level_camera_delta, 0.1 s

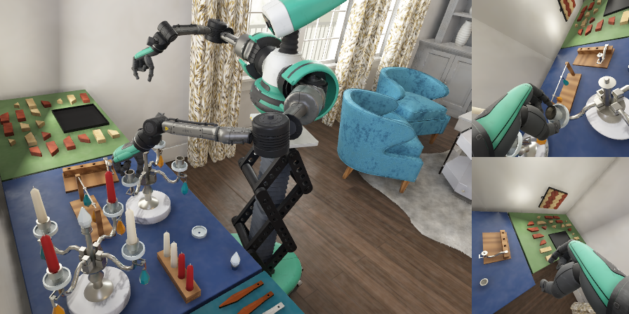R -347 476 1349, -1 100 -5, -96 1 29, 24, tips 15 20 124, 15 74 125, 6 44 74, -10 41 66, -22 40 59. L -285 629 870, 2 100 4, 100 -1 -8, 20, tips 15 -22 124, 15 -72 125, 7 -43 68, -10 -41 59, -22 -40 54. Base. Camera 891, 5 52 85, 100 -9 0

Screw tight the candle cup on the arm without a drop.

R500500500500500500499t500500500i500500500m500500499l501500499 L500499500500450498501t500500500i500500500m500500504r500501505l500500503 B500500500
